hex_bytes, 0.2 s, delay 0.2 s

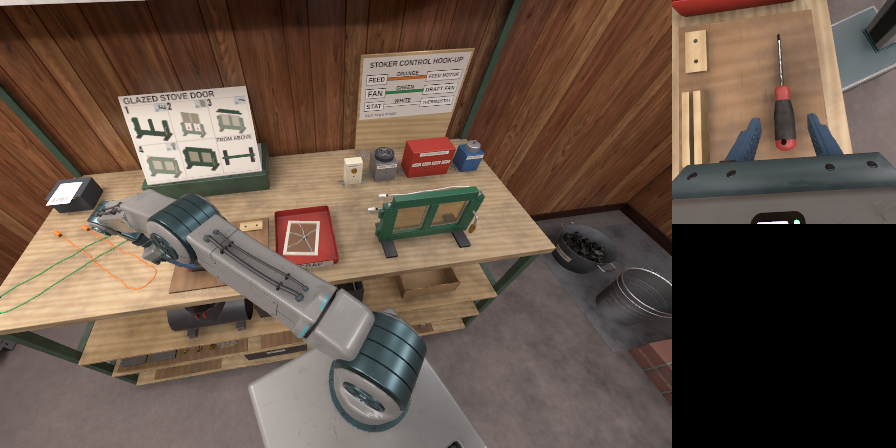R -434 695 458, 50 86 7, 13 1 -99, 56. Base. Head -28 50. Camera 778, 0 77 64, 100 0 0

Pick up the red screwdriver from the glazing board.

7B18038B08008008007DC800800800800800
